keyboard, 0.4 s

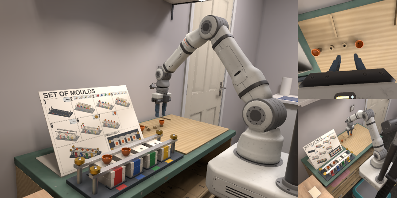R 83 308 1206, 0 100 -1, 72 1 69, 41. Base. Camera 1286, 1 18 98, 100 -6 0

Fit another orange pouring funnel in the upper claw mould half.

> d13 f25 w43
